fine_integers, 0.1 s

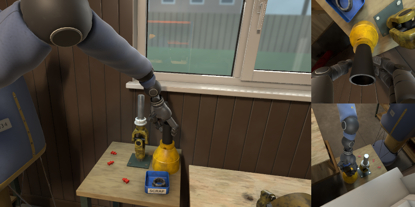R 789 217 917, 30 33 -89, -73 68 0, 50, tips 0 -39 177, 15 35 178, -15 33 178. Base. Camera 768 -661 1340, -5 95 -31, 100 7 4
78855,21682,91676,-10743,24830,2573,5011,0,-3859,17660,1517,3485,17834,-1517,3319,17815,0,0,0

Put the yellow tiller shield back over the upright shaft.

78880,21669,91662,-10743,24829,2568,4348,0,-3199,17508,1517,2941,17732,-1517,2793,17727,-1,-2,0
